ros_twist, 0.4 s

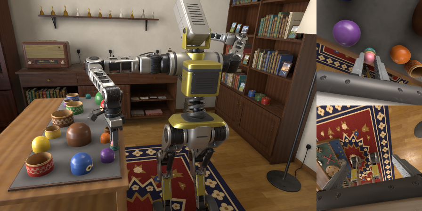R 383 -127 252, 0 0 -100, 0 -100 0, 110. L -261 438 50, 0 0 -100, 97 25 0, 25. Camera -1054 415 519, 91 -19 -36, -19 -98 3

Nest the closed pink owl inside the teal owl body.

right_twist: {linear: {x: 0.000, y: 0.000, z: 0.000}, angular: {x: 0.00, y: 0.00, z: 0.00}}
right_gripper: {position: 0.110}
left_twist: {linear: {x: 0.000, y: 0.000, z: -0.001}, angular: {x: 0.00, y: 0.00, z: 0.00}}
left_gripper: {position: 0.036}
